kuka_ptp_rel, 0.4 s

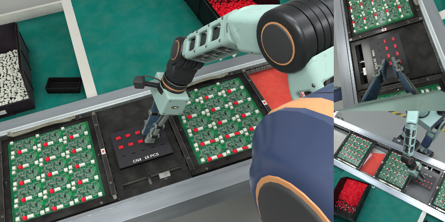R joints -30 41 3 96 34 42 79, 442 388 72, -13 40 -91, 95 30 0, 17. Torso joints 276. Base. Camera -141 300 898, 62 4 -78, -1 -100 -6

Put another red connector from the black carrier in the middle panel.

PTP_REL {A1 0.09, A2 0.45, A3 0.16, A4 0.11, A5 0.19, A6 -0.52, A7 -0.36}
GRIP(14.2)
